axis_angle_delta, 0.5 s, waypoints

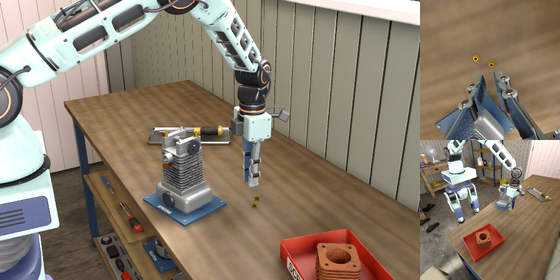R 585 136 92, -1 0 -100, -2 -100 0, 18. Base. Camera 97 -823 680, 33 85 -41, 93 -38 -3

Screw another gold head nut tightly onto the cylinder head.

position: 1.0 -0.6 -6.8; rotation: 0.02 -0.05 1.00 12.5
